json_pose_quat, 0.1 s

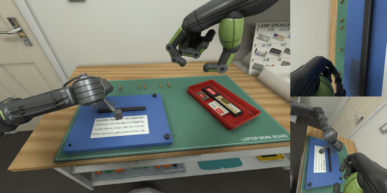R 299 -132 1080, 0 0 -100, 57 82 0, 18, tips 17 24 106, 17 70 108, 7 44 74, -10 40 66, -21 39 59. L 496 144 848, 34 55 -76, -84 54 1, 5, tips 17 -32 106, 18 -59 108, 6 -45 63, -10 -42 56, -22 -42 51. Base. Head -7 43. Camera 103 -11 1202, 72 -9 -68, -12 -99 0
{"right": {"position": [0.299, -0.132, 1.080], "rotation": [0.002, 0.301, 0.954, 0.002], "gripper": 0.018, "thumb": [0.017, 0.024, 0.106], "index": [0.017, 0.070, 0.108], "middle": [0.007, 0.044, 0.074], "ring": [-0.010, 0.040, 0.066], "little": [-0.021, 0.039, 0.059]}, "left": {"position": [0.496, 0.144, 0.848], "rotation": [0.300, -0.452, 0.823, 0.169], "gripper": 0.005, "thumb": [0.017, -0.032, 0.106], "index": [0.018, -0.059, 0.108], "middle": [0.006, -0.045, 0.063], "ring": [-0.010, -0.042, 0.056], "little": [-0.022, -0.042, 0.051]}, "base": [0.000, 0.000, 0.000], "head": [-0.123, 0.752]}

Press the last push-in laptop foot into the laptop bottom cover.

{"right": {"ring": [-0.010, 0.040, 0.065]}, "left": {"position": [0.472, 0.153, 0.855], "rotation": [0.231, -0.467, 0.843, 0.133], "gripper": 0.000, "thumb": [0.017, -0.036, 0.104], "index": [0.019, -0.053, 0.105]}}
